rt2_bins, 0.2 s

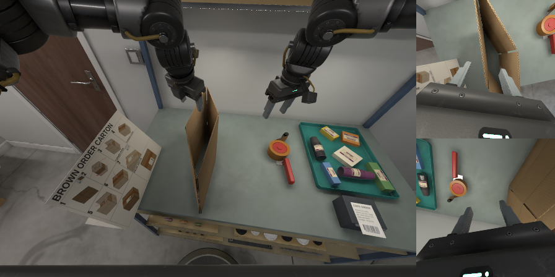R 549 -226 1233, 10 4 -99, -37 93 0, 60. L 587 58 1242, 31 -9 -95, -56 -82 -10, 64. Base. Head 0 49. Camera 129 1 1585, 65 0 -76, 0 -100 0

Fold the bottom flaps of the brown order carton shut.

0 136 144 133 128 129 125 115 118 128 126 142 133 80 107 128 128 128 128 128
